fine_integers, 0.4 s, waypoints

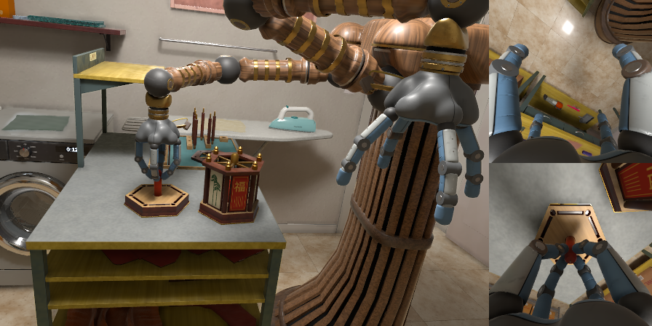R 712 137 104, -2 -1 -100, 0 100 -1, 17, tips 0 -18 178, 19 0 178, 0 18 178, -18 0 178. L 202 656 340, 0 0 -100, 0 -100 0, 195, tips 0 110 179, 110 0 179, 0 -110 179, -110 0 179. Base. Camera 511 1218 544, -6 -94 -33, -99 2 10
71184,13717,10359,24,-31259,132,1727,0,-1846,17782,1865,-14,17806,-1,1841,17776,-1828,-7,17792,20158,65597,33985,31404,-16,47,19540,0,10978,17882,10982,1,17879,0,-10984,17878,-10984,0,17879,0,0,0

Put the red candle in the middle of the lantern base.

71153,13701,9510,24,-31267,130,231,0,-498,17044,-190,-19,16580,-1,-154,16586,221,-15,16567,20158,65612,33976,31408,-15,44,19540,0,10979,17881,10986,0,17877,0,-10987,17877,-10987,0,17877,0,6,2
